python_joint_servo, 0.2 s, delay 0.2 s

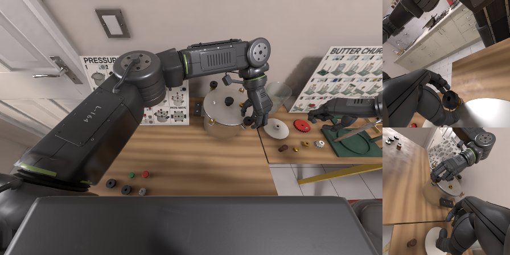R joints 74 111 -71 122 122 -62 -44, 337 -395 202, 0 0 -100, 65 76 0, 8, tips 15 25 91, 14 54 92, 5 36 62, -8 33 55, -18 33 50. L joints 92 -14 -92 60 129 -81 -79, 381 -206 170, 0 -1 -100, 86 51 -1, 43, tips 13 -12 104, 20 -67 105, 5 -67 105, -8 -34 53, -18 -33 48. Torso joints 730. Base. Head 0 58. Camera 122 -3 536, 53 0 -85, 0 -100 0
right.servo_j([1.296, 1.943, -1.234, 2.134, 2.123, -1.086, -0.764])
right.gripper.move(0.008)
right.move_thumb(0.015, 0.025, 0.091)
right.move_index(0.014, 0.054, 0.092)
right.move_middle(0.005, 0.036, 0.062)
right.move_ring(-0.008, 0.033, 0.055)
right.move_little(-0.018, 0.033, 0.050)
left.servo_j([1.607, -0.245, -1.599, 1.043, 2.258, -1.405, -1.386])
left.gripper.move(0.043)
left.move_thumb(0.013, -0.012, 0.104)
left.move_index(0.020, -0.067, 0.105)
left.move_middle(0.005, -0.067, 0.105)
left.move_ring(-0.008, -0.034, 0.053)
left.move_little(-0.018, -0.033, 0.048)
torso.move(0.730)
base.move(0.000, 0.000, 0.000)
head.move(-0.001, 1.012)

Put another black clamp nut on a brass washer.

right.servo_j([1.315, 1.940, -1.250, 2.136, 2.115, -1.089, -0.759])
right.move_ring(-0.009, 0.033, 0.054)
right.move_little(-0.018, 0.033, 0.049)
left.servo_j([1.664, -0.130, -1.620, 1.235, 2.304, -1.347, -1.326])
left.gripper.move(0.044)
left.move_thumb(0.013, -0.011, 0.104)
left.move_middle(0.005, -0.068, 0.105)
left.move_ring(-0.008, -0.033, 0.055)
left.move_little(-0.018, -0.033, 0.050)
torso.move(0.731)
